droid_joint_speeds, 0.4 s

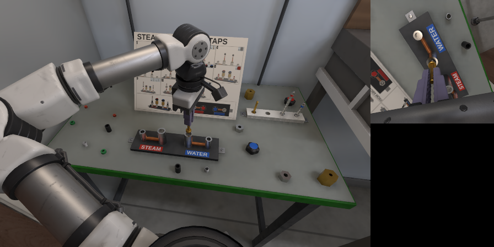R joints -71 107 75 119 68 95 55, 632 58 135, 0 0 -100, -96 26 0, 7. Torso joints 573. Base. Head 8 46. Camera 249 12 516, 69 10 -72, 15 -99 0

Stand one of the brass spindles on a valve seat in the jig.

[-0.01, 0.00, 0.00, 0.01, 0.00, -0.01, -0.01, 1.00, 0.000, 0.000, 0.000, 0.000, 0.00, 0.00]
